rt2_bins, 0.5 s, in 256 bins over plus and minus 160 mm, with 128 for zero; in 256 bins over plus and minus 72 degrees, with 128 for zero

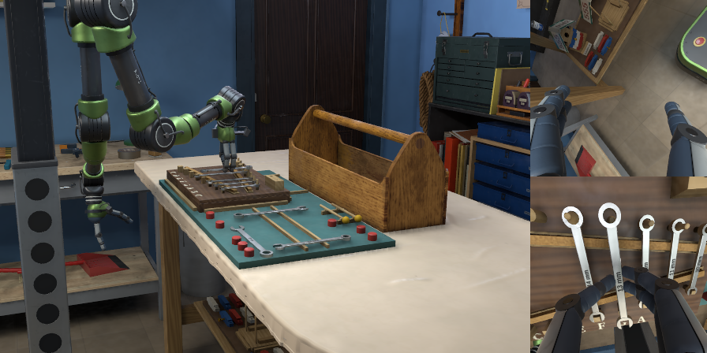R 491 74 1057, 0 -10 -99, 0 -99 10, 6, tips 0 -12 145, 12 11 147, -12 12 146. L 161 452 744, 54 2 -84, -74 -47 -49, 126, tips 0 75 145, 12 -74 147, -12 -74 147. Base. Camera -150 -1919 1528, 35 91 -23, 93 -36 0

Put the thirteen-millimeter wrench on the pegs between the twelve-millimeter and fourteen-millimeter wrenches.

0 127 129 118 128 126 126 255 128 128 128 128 128 128 128 128 128 128 128 128 128 128 128 0 128 128 128 128 128 128 128 128 128 128 128 128
